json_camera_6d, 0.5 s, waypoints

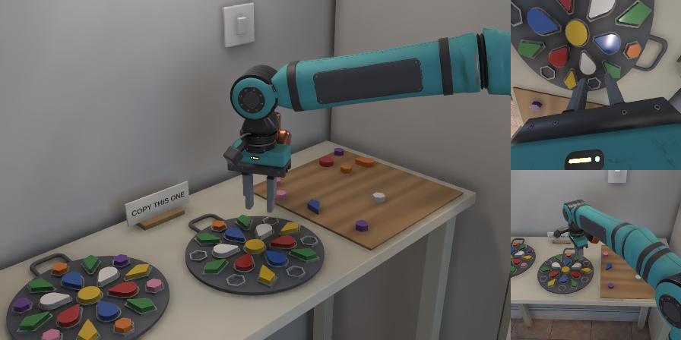R 9 65 1125, 2 91 42, -94 -12 31, 32. Camera 597, -2 -91 -42
{"arm": {"position": [0.009, 0.065, 1.125], "rotation": [-0.332, 0.404, -0.853, -0.943, -0.123, 0.309], "gripper": 0.032}}

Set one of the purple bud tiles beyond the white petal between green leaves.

{"arm": {"position": [0.169, 0.071, 1.125], "rotation": [0.579, 0.333, -0.744, -0.815, 0.256, -0.520], "gripper": 0.032}}
